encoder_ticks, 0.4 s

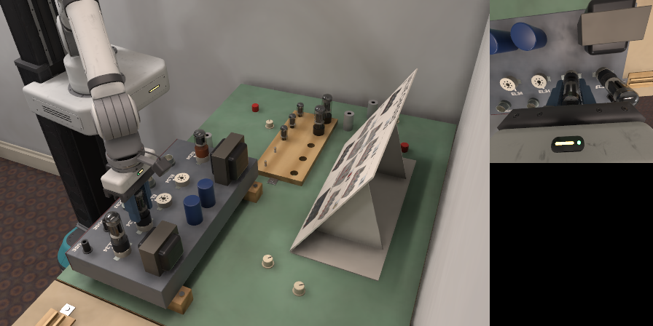R joints 33 39 94 0 47 -41, 544 -318 140, 0 0 -100, 14 -99 0, 31. Torso joints 534. Base. Camera 1132 -745 795, -47 63 -62, 83 56 -6
2428,2496,3117,2048,2578,1579,31,534,0,0,2048

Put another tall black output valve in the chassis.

2428,2491,3116,2048,2584,1576,40,534,0,0,2048
